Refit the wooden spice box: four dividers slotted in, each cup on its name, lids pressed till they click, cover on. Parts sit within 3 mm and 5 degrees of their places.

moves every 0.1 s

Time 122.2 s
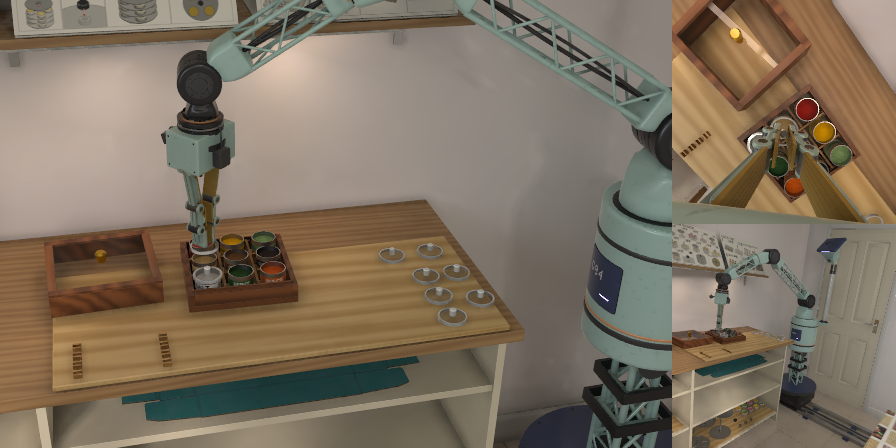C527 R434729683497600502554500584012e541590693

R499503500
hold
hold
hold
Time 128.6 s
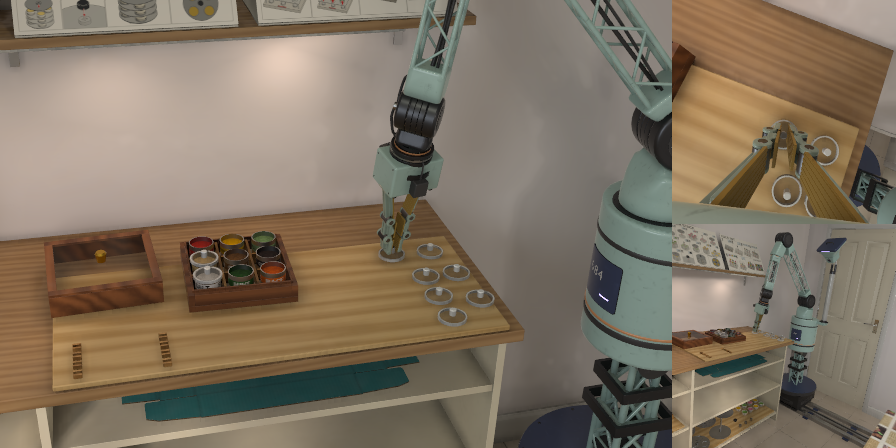C527 R535746713490598519589500545012e575551699

R490475499
R481474498
R474474497
R459478495
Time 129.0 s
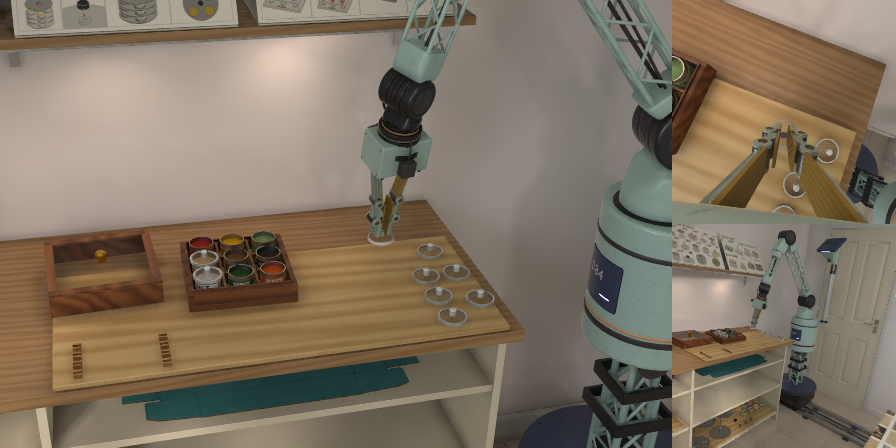C527 R526735712491598519589500545012e582545700

R442484494
R432490493
R431494493
R431495493
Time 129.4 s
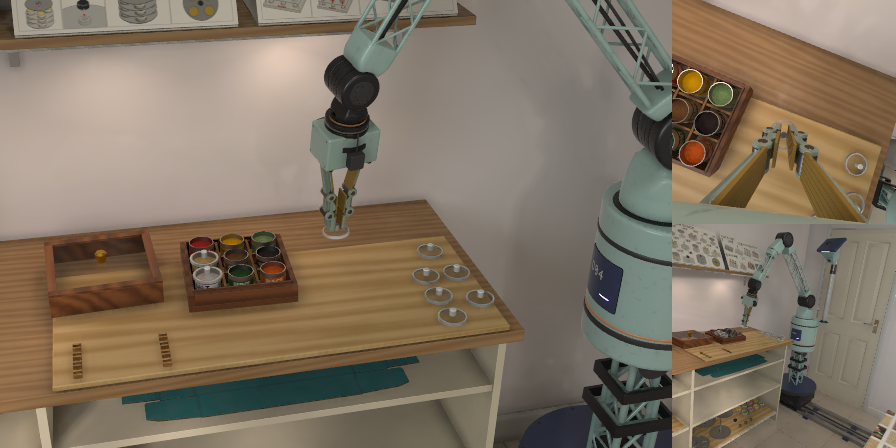C527 R500731708493598519589498545012e575551699

R430495493
R430495494
R430495494
R431496494
